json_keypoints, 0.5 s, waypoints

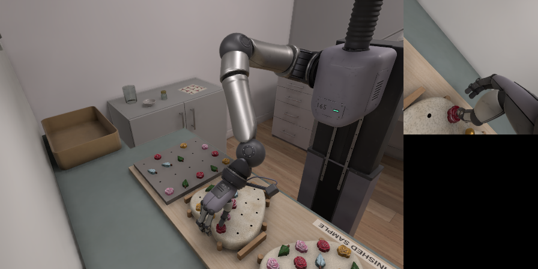R 571 3 78, 14 0 -99, 99 -3 14, 30, tips 12 19 104, 20 61 105, 5 62 105, -8 34 55. Base. Camera 808 310 569, -49 -71 -51, -81 59 -5
{"arm": {"points": [554.3, 3.2, 197.1, 546.8, 3.9, 74.8, 595.8, 2.2, 81.8], "thumb": [11.9, 19.5, 103.8], "index": [19.8, 61.4, 105.2], "middle": [5.0, 61.8, 105.1], "ring": [-8.4, 33.8, 55.2]}, "base": [0.0, 0.0, 0.000]}

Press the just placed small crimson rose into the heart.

{"arm": {"points": [565.6, -26.1, 207.6, 546.1, -25.5, 87.6, 584.9, -26.8, 87.6], "thumb": [13.0, 19.4, 104.4], "index": [19.7, 59.0, 105.5], "middle": [4.9, 59.9, 105.2], "ring": [-8.4, 33.8, 55.9]}, "base": [0.2, 0.0, 0.000]}
